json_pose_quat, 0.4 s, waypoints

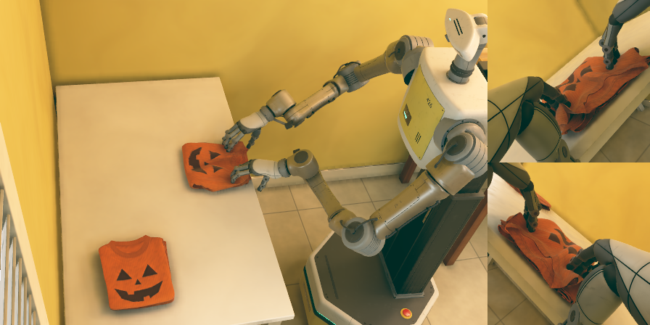R 613 -254 787, 34 15 -93, 86 36 37, 91, tips 10 -3 134, 25 105 136, 6 105 135, -11 105 131. L 606 -86 787, 36 -9 -93, -90 22 -37, 91, tips 10 3 134, 25 -105 136, 7 -105 135, -11 -105 132. Base. Camera 1003 1271 2365, -18 -66 -72, -98 14 12
{"right": {"position": [0.613, -0.254, 0.787], "rotation": [0.103, 0.542, 0.819, 0.159], "gripper": 0.091, "thumb": [0.010, -0.003, 0.134], "index": [0.025, 0.105, 0.136], "middle": [0.006, 0.105, 0.135], "ring": [-0.011, 0.105, 0.131]}, "left": {"position": [0.606, -0.086, 0.787], "rotation": [0.119, -0.608, 0.771, -0.150], "gripper": 0.091, "thumb": [0.010, 0.003, 0.134], "index": [0.025, -0.105, 0.136], "middle": [0.007, -0.105, 0.135], "ring": [-0.011, -0.105, 0.132]}, "base": [0.000, 0.000, 0.000]}

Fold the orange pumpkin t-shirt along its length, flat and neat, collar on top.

{"right": {"position": [0.610, -0.254, 0.787], "rotation": [0.102, 0.542, 0.819, 0.158], "thumb": [0.010, -0.003, 0.133], "index": [0.025, 0.105, 0.135]}, "left": {"position": [0.602, -0.086, 0.786], "gripper": 0.090, "thumb": [0.010, 0.002, 0.134]}}
